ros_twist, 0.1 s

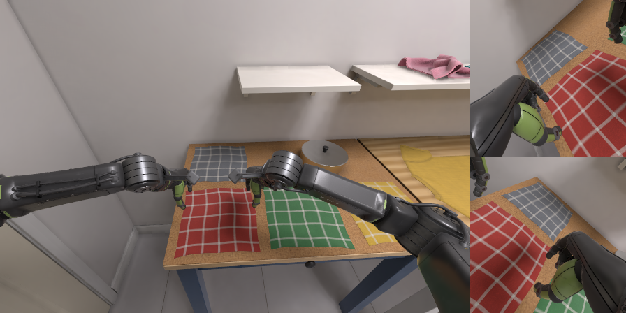R 511 -77 901, -2 8 -100, 99 17 -1, 32, tips 15 14 124, 15 79 126, 6 44 75, -10 40 66, -22 40 59. L 513 124 904, -1 -8 -100, -98 18 -1, 32, tips 15 -14 124, 15 -79 125, 7 -44 75, -10 -40 66, -22 -39 59. Base. Head -3 38. Camera 110 -4 1373, 79 -4 -62, -5 -100 0

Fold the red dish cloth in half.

right_twist: {linear: {x: -0.001, y: 0.003, z: -0.094}, angular: {x: 0.00, y: 0.00, z: 0.00}}
right_gripper: {position: 0.032}
right_thumb: {thumb_x: 0.000, thumb_y: 0.000, thumb_z: 0.000}
right_index: {index_x: 0.000, index_y: 0.000, index_z: 0.000}
right_middle: {middle_x: 0.000, middle_y: 0.000, middle_z: 0.000}
right_ring: {ring_x: 0.000, ring_y: 0.000, ring_z: 0.000}
right_little: {little_x: 0.000, little_y: 0.000, little_z: 0.000}
left_twist: {linear: {x: -0.001, y: 0.000, z: -0.097}, angular: {x: 0.00, y: 0.00, z: 0.00}}
left_gripper: {position: 0.033}
left_thumb: {thumb_x: 0.000, thumb_y: 0.000, thumb_z: 0.000}
left_index: {index_x: 0.000, index_y: 0.000, index_z: 0.000}
left_middle: {middle_x: 0.000, middle_y: 0.000, middle_z: 0.000}
left_ring: {ring_x: 0.000, ring_y: 0.000, ring_z: 0.000}
left_little: {little_x: 0.000, little_y: 0.000, little_z: 0.000}
cmd_vel: {linear: {x: 0.000, y: 0.000}, angular: {z: 0.00}}
head: {pan: 0.00, tilt: 0.00}
